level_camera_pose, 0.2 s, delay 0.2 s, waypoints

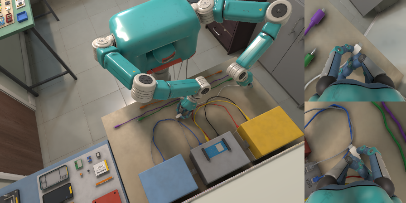R 25 994 414, -48 82 -31, 68 57 46, 0, tips 0 24 80, 13 0 122, 0 -5 97, -12 0 122. L 413 993 588, 54 82 20, 76 -58 29, 0, tips 0 -24 80, 13 0 123, 0 5 97, -12 0 123. Base. Camera 1021, -11 89 45, 99 13 0
R506748353452582469568557546000t500500500i500500500m500500500r500500500 L603748397554582520576442529000t500500500i500500500m500500500r500500500 B500500500

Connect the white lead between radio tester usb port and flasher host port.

R505744354452582469568557546000t500499504i485500491m500493488r515500491 L601745397554582521576442530000t500501505i486500493m500506489r515500492 B501500501
